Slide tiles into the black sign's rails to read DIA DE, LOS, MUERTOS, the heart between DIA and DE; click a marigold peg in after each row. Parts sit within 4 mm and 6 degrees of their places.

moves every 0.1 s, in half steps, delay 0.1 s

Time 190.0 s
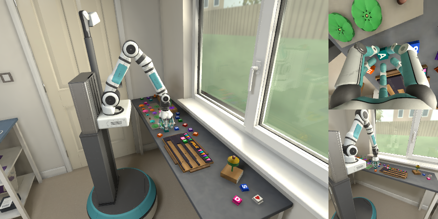C525 R495681561500600500557500418040t500472647i526492647m516522646r483523647l474491646e446529553

R498516496
R499506498
hold
hold
R497500499t500502500i498501500m500499500r501498500l501500500
Rt500505500i495502500m498496500r503495500l504501500
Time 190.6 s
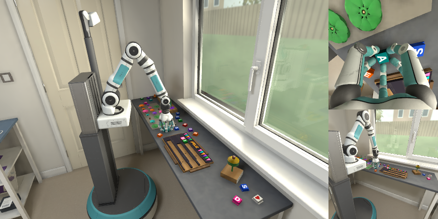C525 R495685561500600500558500418040t500472647i526492647m516522646r483523647l474491646e449531553

R499500498t500505500
Rt500505500i495501500m497496500r504495500l504502500
Rt500501500i496501500m497496500r501499499l504502500
R497496499t500501499i498500499m499500500r502498499l502501500
R497488499t500505498i494502497m497496498r504494497l504501498
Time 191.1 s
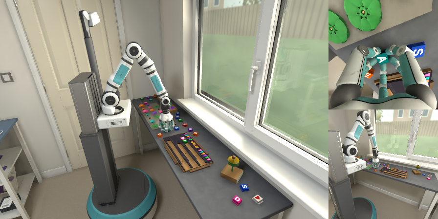C525 R495685561500600500558500418031t500476647i522493647m514519647r486519648l477493647e450531553

R499476494t500508496i490503494m494492495r507490494l509503495
R508458479i489504494r507489494
R519444459501498497500m494491495l510503495
R535456430r506490495
R546476406501498497500
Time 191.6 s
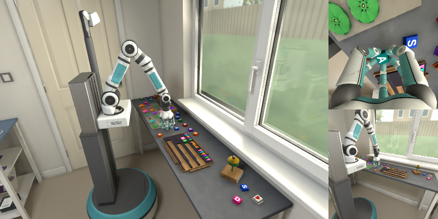C525 R497676556501600500558500419030t500477646i521493647m513518647r487519647l477493647e443527550

R554490394502498495500t500507497m494492495r507490495
R556496388
R555498387500500496500
R556500388500498496500
R554500389500498496500
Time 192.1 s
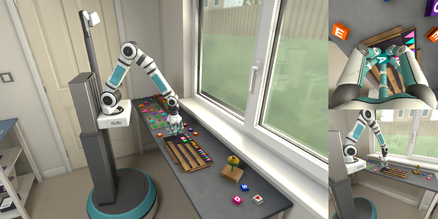C525 R512673528504600502559500419030t500477646i521493647m513518647r487519647l477493647e448530537

R554500389499498494500
R554498389
R557498390500500496500
R557498390500500496500
R555498391499498494500
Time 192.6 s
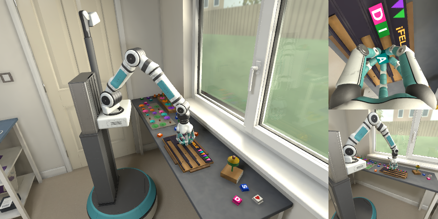C525 R528673497508600504560498420030t500477646i521493647m513518647r487519647l477493647e456539523

R555498391499498494500
R554500394
R545508408499500498500
R534514428
R521514458499500498500
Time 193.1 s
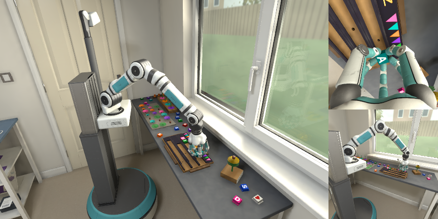C525 R543674468511599505561497421030t500477646i521493647m513518647r487519647l477493647e464554508

R508514483
hold
hold
hold
R500498500
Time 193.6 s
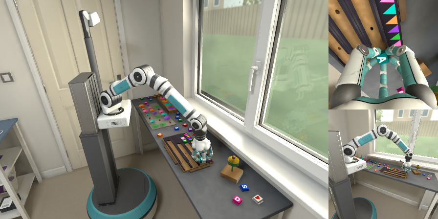C525 R546677462511599505561497421030t500477646i521493647m513518647r487519647l477493647e466559505

R500498500
hold
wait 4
R497496503
hold
hold
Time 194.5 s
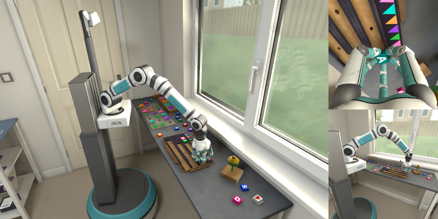C525 R546677462511599504561497421030t500477646i521493647m513518647r487519647l477493647e466559505

R499498503
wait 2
R498504501
R498508501
R498508501
R496506502i489503495m495492495r506489494
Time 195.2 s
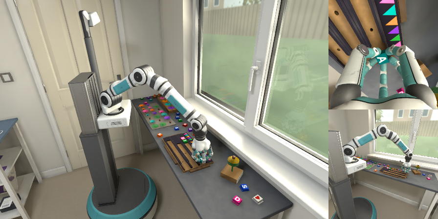C525 R546679463511599504561497421030t500477646i521493647m513518647r487519647l477493647e467560505

R496504502497500503500
R496502500496500506500
R496502502496500511500
R498502501497500512500
R499502503496500511500
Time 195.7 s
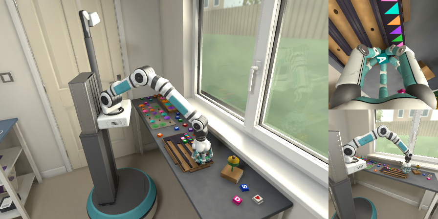C525 R545680463507600502561498421030t500477646i522493647m514518647r487518647l478492647e468562506

R499500503495502509500
R498500501
R498500501499500503500
hold
hold
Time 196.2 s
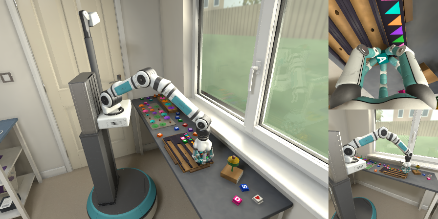C525 R546681463500600500561500420030t500477646i522493647m514518646r487518647l477493647e470564506

Rt500506497i492503496m496494497r504492496l507503496
Rt500502499i497501499m499498499r501497499l502501499
R496498502t500499500i501500500m500501500r500501500l499500500
Rm501501500
Rt500499500i501499500r499500500l499499500
Rt500499500i502499500m501501500r499500500l498499500
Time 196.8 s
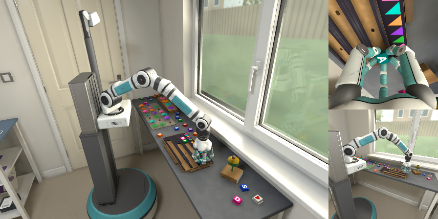C525 R545681463500600499561500420032t500476647i522493647m514519647r487520647l477493646e470564506

R498498505502500499500t500497500i504498500m502503500r498502500l497499500
R493496518507500501500i504498500r498502499
R486494537512500503500
R477492558518500507500i502499500
R472492576521500508500
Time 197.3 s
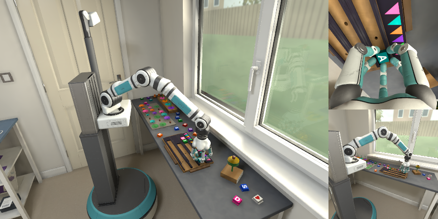C525 R543680469498600506560506421038t500473647i526491647m516522647r484522646l474491646e470563507

R469492585518500505500
R469494590512500503500i499500500
R467496591
R467498589
R468496582
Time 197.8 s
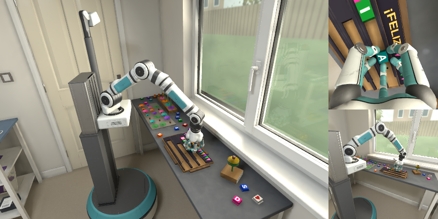C525 R535679493494598517560518422039t500473647i526491647m516522647r484522646l474491647e467554514

R471498574
R478498555
R487498534
R492498517
R495498509
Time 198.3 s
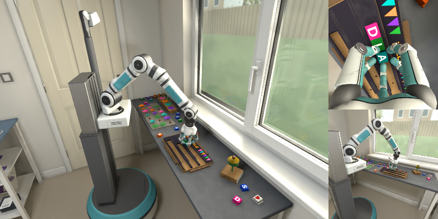C525 R530679508494598517560518422039t500473647i526491647m516522647r484522646l474491647e464547522

R497498503
hold
hold
R498486501499492498500
R498470501496480495500
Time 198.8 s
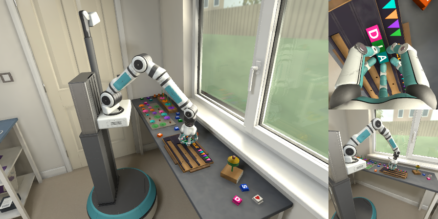C525 R529679509494598518561518422039t500473647i526491647m516522647r484522646l474491647e464546523

R498450501489460490500
R496434502483442486500
R496426502481442486500
R496428502483452492500
R498446501490472498500
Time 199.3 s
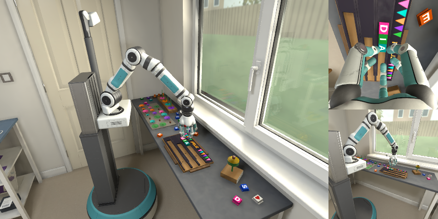C525 R529663509499600503589502454039t500473647i526491647m516522647r484522646l474491647e455537529

R500464500497490499500
R500482500
R500494500500500500500
R497500499
hold
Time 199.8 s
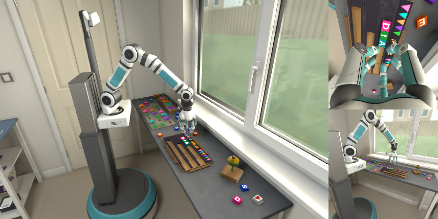C525 R529657509500600500592500462039t500473647i526491647m516522647r484522646l474491647e451533531

hold
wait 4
B501497500
B503490500
B506479500
B508468500
